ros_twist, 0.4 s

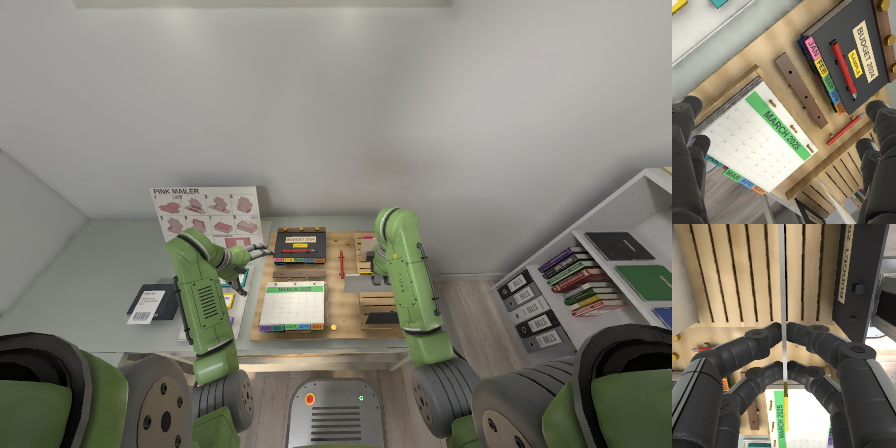R 419 -138 231, 4 -1 -100, -100 0 -4, 0, tips 19 -6 145, 18 7 145, -18 7 145, -18 -6 145. L 450 253 220, 30 -21 -93, 75 -54 37, 126, tips 18 74 147, 18 -74 147, -18 -74 147, -18 74 147. Base. Camera 108 -1 859, 63 -1 -77, -1 -100 0

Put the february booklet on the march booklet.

right_twist: {linear: {x: -0.006, y: 0.232, z: 0.070}, angular: {x: 0.01, y: -0.11, z: 0.00}}
right_gripper: {position: 0.000}
right_thumb: {thumb_x: 0.000, thumb_y: 0.000, thumb_z: 0.000}
right_index: {index_x: 0.000, index_y: 0.000, index_z: 0.000}
right_middle: {middle_x: 0.000, middle_y: 0.000, middle_z: 0.000}
right_ring: {ring_x: 0.000, ring_y: 0.000, ring_z: 0.000}
left_twist: {linear: {x: 0.000, y: 0.001, z: 0.000}, angular: {x: 0.00, y: 0.00, z: 0.00}}
left_gripper: {position: 0.126}
left_thumb: {thumb_x: 0.000, thumb_y: 0.000, thumb_z: 0.000}
left_index: {index_x: 0.000, index_y: 0.000, index_z: 0.000}
left_middle: {middle_x: 0.000, middle_y: 0.000, middle_z: 0.000}
left_ring: {ring_x: 0.000, ring_y: 0.000, ring_z: 0.000}
cmd_vel: {linear: {x: 0.000, y: 0.000}, angular: {z: 0.000}}
